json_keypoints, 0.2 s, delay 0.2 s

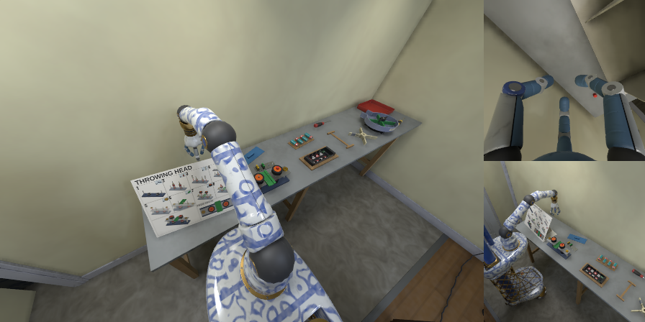R 666 29 177, 0 1 -100, -34 94 1, 40, tips 0 -28 146, 24 14 146, -24 14 146. Base. Camera 9 113 803, 59 -32 -74, -48 -88 0
{"arm": {"points": [666.0, 27.8, 296.6, 676.4, 1.0, 176.3, 656.2, 57.3, 176.9], "thumb": [0.0, -27.8, 146.4], "index": [24.1, 13.9, 146.3], "middle": [-24.3, 14.0, 146.1]}, "base": [0.0, 0.0, 0.000]}

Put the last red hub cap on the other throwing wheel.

{"arm": {"points": [666.5, 28.1, 296.2, 676.8, 1.1, 175.9, 656.6, 57.5, 176.5], "thumb": [0.0, -27.9, 146.4], "index": [24.3, 13.9, 146.3], "middle": [-24.4, 14.0, 146.1]}, "base": [0.0, 93.5, -0.002]}
